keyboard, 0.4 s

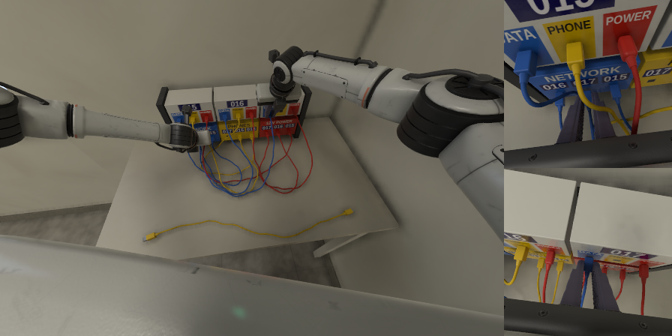R 69 403 554, -7 87 49, 99 0 14, 15. L -223 511 512, -10 74 66, 99 1 15, 15. Base. Camera 578, 0 81 59, 100 0 0

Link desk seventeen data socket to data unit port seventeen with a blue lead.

R> a1 w4 x6 L> a1 w5 x6
